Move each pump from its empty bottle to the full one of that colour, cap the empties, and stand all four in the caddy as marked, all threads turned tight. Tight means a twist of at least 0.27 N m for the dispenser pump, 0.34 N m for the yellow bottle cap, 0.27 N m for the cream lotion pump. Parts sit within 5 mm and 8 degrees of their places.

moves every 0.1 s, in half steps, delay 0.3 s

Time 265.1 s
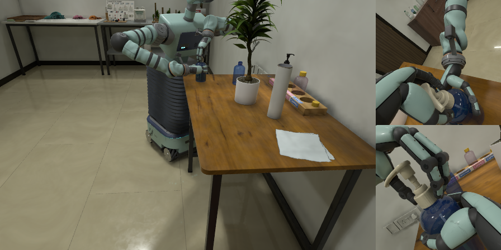C530 R519597581539520590592500460032t518516602i527562603m504561606e415558550 L517583576500600500518500598033t512483604i521437605m506438605e590543627

L501496503500480500500
Rt503547477i489470490
hold
hold
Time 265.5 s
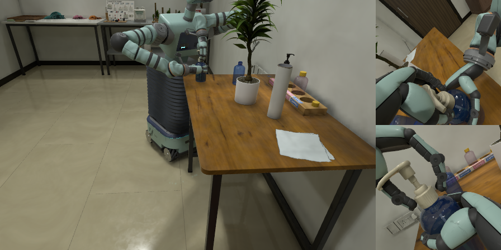C530 R519597581539520590592500460032t518516602i527562603m504561606e415558550 L517583576500600499475501597033t513483604i521437605m506438605e582531624

hold
L499500502t499499501i499503500m500502501
L500502500t499493501i499509500m500507501
Lt500489500i499512500m500511500
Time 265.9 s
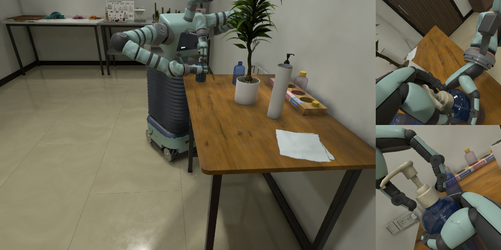C530 R519597581539521590592500460032t518517602i523562603m503561606e415558550 L517583576500600500475500597033t513483604i521437605m506438605e581531624

Lt501493498i499502499m500502498
Lt502484494i499505497m499505496
Rt502546477i494470490m501480491 L501498503500506500500t503477491i498508496m499508495
L501496503500528500500i499509497
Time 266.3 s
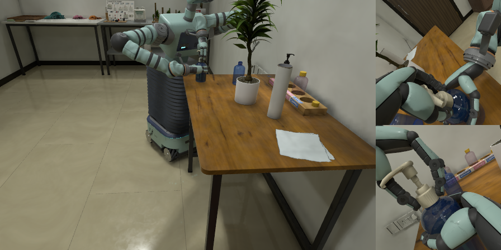C530 R519597581539520590592500460032t518517602i523562603m503561606e415558550 L517583576500600500475500597023t513479605i520444606m506443606e581531624

L499496502500550500500t502477492i498513497m500512496
L501496503500560500500t501477491i498515496m500514495
L501496503500564500500e542574514
L499496502500566500500t502475490i498516495
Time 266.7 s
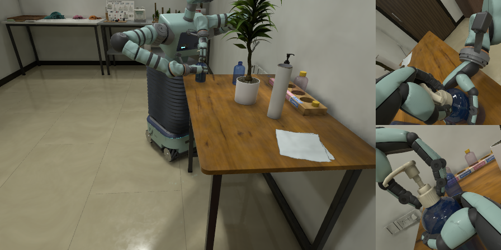C530 R519597581539521590592499460031t517518602i516563603m504560606e415558550 L517584576500600500495500600021t513476603i520442605m505442604e586537625

L501496503500566500500
L501496503500568500500t502473489m499515494
L499498502500568500500t502471487i498517494m499516493
L499498502500568500500m500515494
